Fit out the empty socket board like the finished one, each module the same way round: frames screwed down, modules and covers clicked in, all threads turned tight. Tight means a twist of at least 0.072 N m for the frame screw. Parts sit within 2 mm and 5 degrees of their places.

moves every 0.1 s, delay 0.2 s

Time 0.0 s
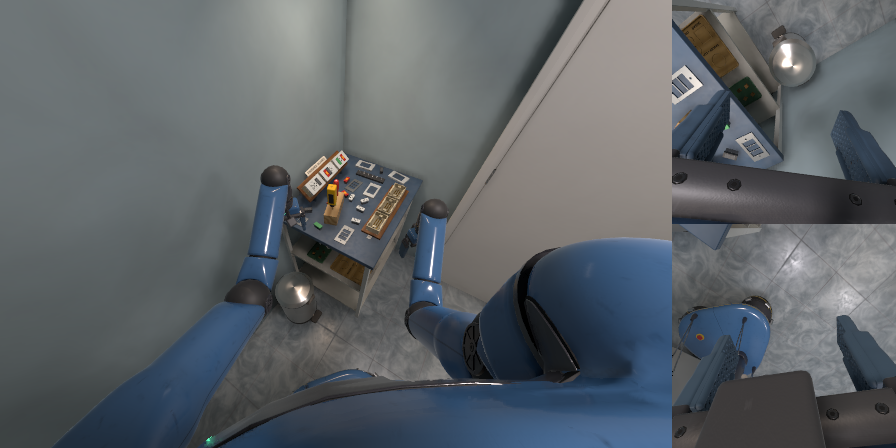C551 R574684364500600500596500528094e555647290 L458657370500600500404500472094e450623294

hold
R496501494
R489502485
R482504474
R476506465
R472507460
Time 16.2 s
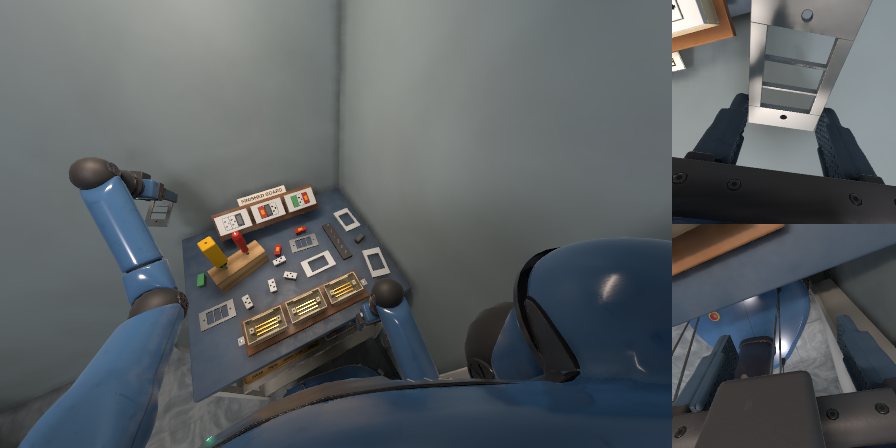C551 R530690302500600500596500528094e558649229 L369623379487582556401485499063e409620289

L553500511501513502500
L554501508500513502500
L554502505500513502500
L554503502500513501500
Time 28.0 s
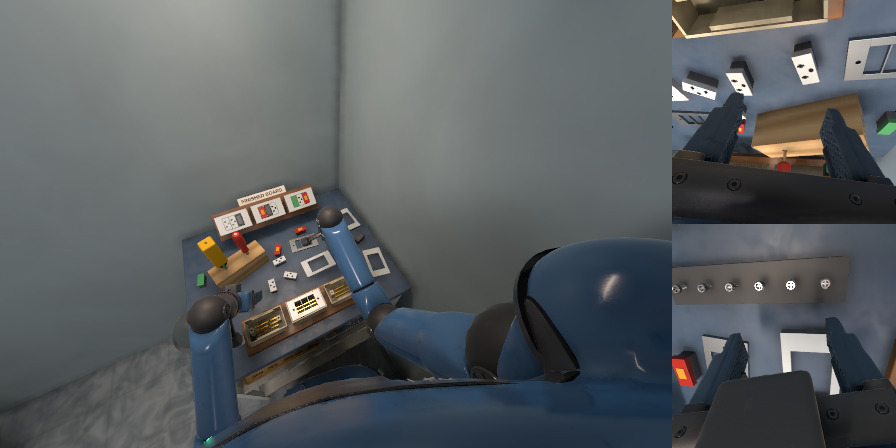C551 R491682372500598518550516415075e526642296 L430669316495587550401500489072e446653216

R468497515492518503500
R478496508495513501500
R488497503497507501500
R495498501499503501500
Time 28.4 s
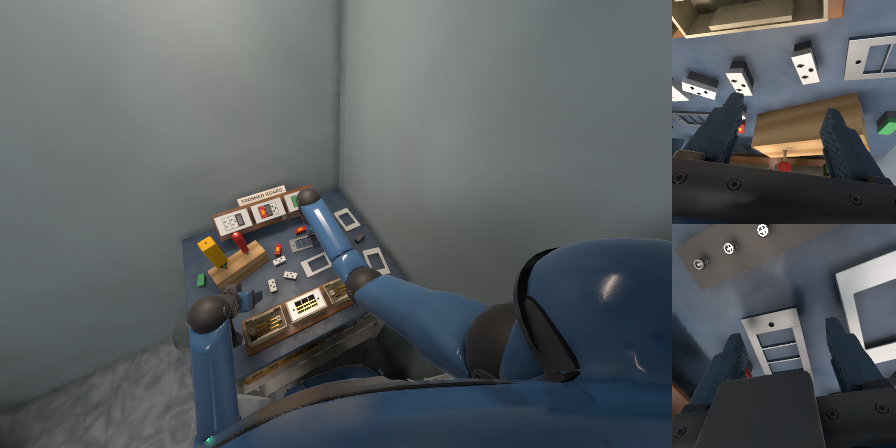C551 R475682381500600505522505403075e515629310 L430669316495587550401500489072e446653215

hold
hold
hold
R500508500
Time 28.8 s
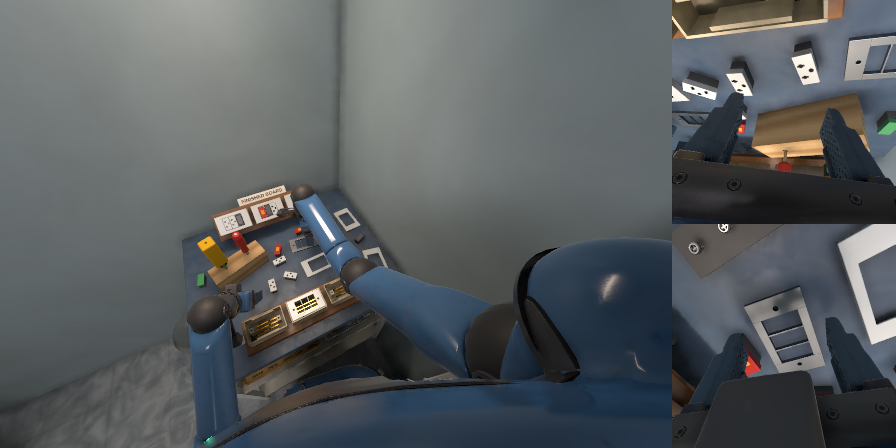C551 R473681382499600504517504402075e514628311 L430669316495587550401500489072e446653216

R501515500
R501517500
R500516501
R500515500
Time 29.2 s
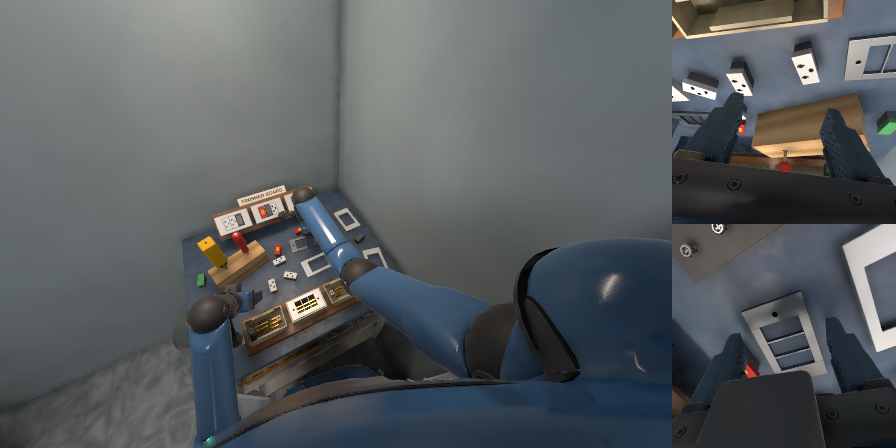C551 R473687382499600504517504402075e515628311 L430669316495587550401500489072e446653216

R500512500
R500507498498500500500
R500502497496500500500
hold
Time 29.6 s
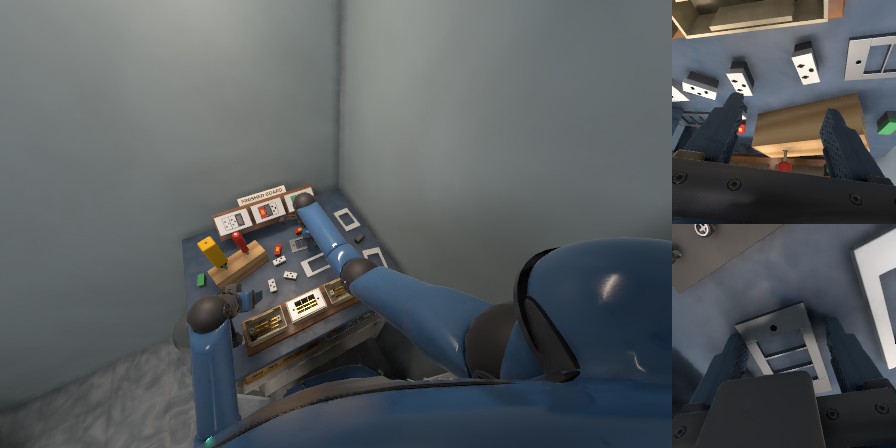C551 R473691382499600504517504402075e514628312 L430669316495587550401500489072e446653216

R501503498
hold
R501503498499500499480
hold
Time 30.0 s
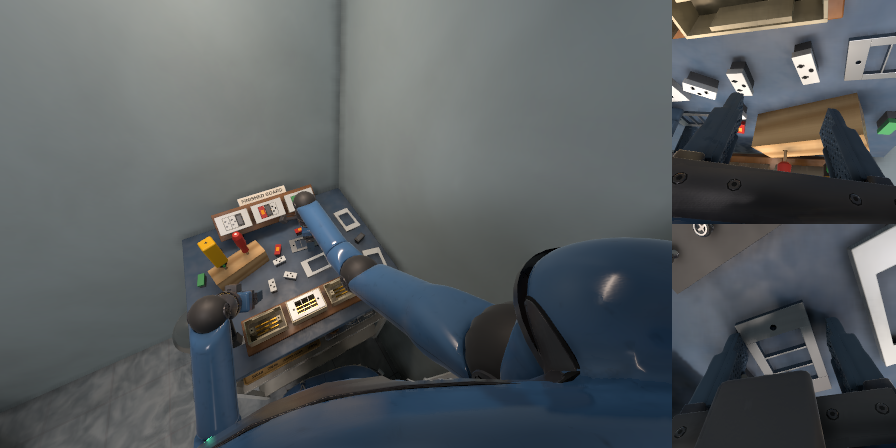C551 R473691382499600501517501402075e514627313 L430669316495587550401500489072e446653216

hold
R501503498498500500500
hold
hold
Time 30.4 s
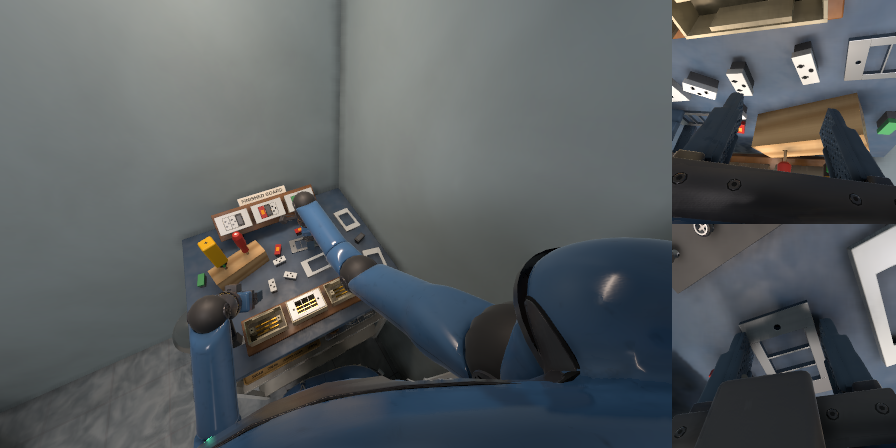C551 R473691382500600501517501402056e514627313 L430669316495587550401500489072e446653216

hold
hold
R500500501500500500500
hold
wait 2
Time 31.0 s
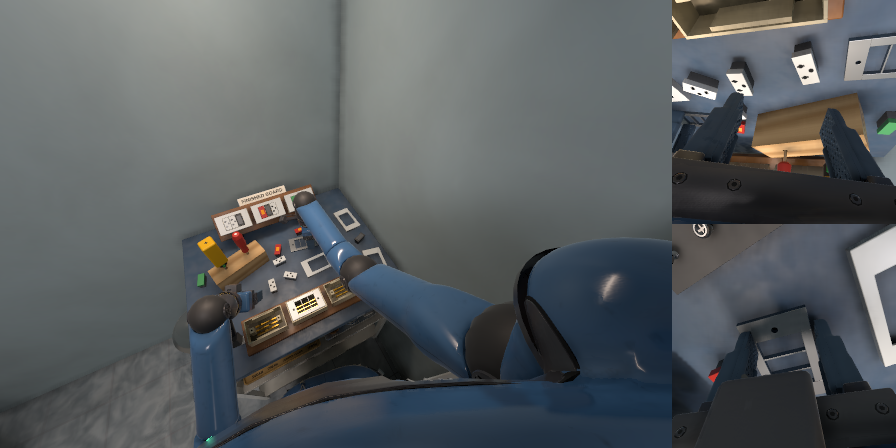C551 R473691382500600501517501402055e514627313 L430669316495587550401500489072e446653216

R500500499
R500500499500500500520
hold
hold
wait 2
